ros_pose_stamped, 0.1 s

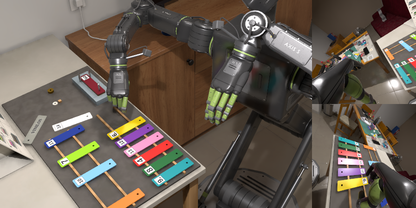R 347 -329 942, -1 -2 -100, 74 67 -2, 30, tips 16 16 107, 16 78 108, 6 44 74, -10 40 66, -22 39 59. L 365 92 1191, 0 0 -100, -100 0 0, 96, tips 15 12 123, 21 -106 124, 4 -106 125, -13 -107 122, -28 -104 102. Base. Camera 1088 570 1945, -53 -54 -65, -67 74 -6
right_pose: {position: {x: 0.3472, y: -0.3293, z: 0.9425}, orientation: {x: 0.407, y: 0.913, z: -0.010, w: 0.001}}
right_gripper: {position: 0.0303}
right_thumb: {thumb_x: 0.0158, thumb_y: 0.0157, thumb_z: 0.1070}
right_index: {index_x: 0.0158, index_y: 0.0782, index_z: 0.1078}
right_middle: {middle_x: 0.0065, middle_y: 0.0437, middle_z: 0.0741}
right_ring: {ring_x: -0.0096, ring_y: 0.0402, ring_z: 0.0657}
right_little: {little_x: -0.0217, little_y: 0.0392, little_z: 0.0591}
left_pose: {position: {x: 0.3652, y: 0.0922, z: 1.1913}, orientation: {x: -0.708, y: 0.707, z: 0.001, w: 0.000}}
left_gripper: {position: 0.0960}
left_thumb: {thumb_x: 0.0150, thumb_y: 0.0120, thumb_z: 0.1231}
left_index: {index_x: 0.0211, index_y: -0.1057, index_z: 0.1242}
left_middle: {middle_x: 0.0040, middle_y: -0.1062, middle_z: 0.1253}
left_ring: {ring_x: -0.0125, ring_y: -0.1069, ring_z: 0.1215}
left_little: {little_x: -0.0281, little_y: -0.1044, little_z: 0.1022}
base: {forward: 0.0000, left: 0.0000, turn_left: 0.000}

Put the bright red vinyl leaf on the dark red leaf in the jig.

right_pose: {position: {x: 0.3563, y: -0.2872, z: 0.9344}, orientation: {x: 0.334, y: 0.942, z: -0.005, w: -0.001}}
right_gripper: {position: 0.0305}
right_thumb: {thumb_x: 0.0154, thumb_y: 0.0154, thumb_z: 0.1076}
right_index: {index_x: 0.0159, index_y: 0.0790, index_z: 0.1071}
right_middle: {middle_x: 0.0065, middle_y: 0.0437, middle_z: 0.0735}
right_ring: {ring_x: -0.0096, ring_y: 0.0402, ring_z: 0.0659}
right_little: {little_x: -0.0216, little_y: 0.0393, little_z: 0.0592}
left_pose: {position: {x: 0.3650, y: 0.0921, z: 1.1914}, orientation: {x: -0.708, y: 0.707, z: 0.000, w: 0.000}}
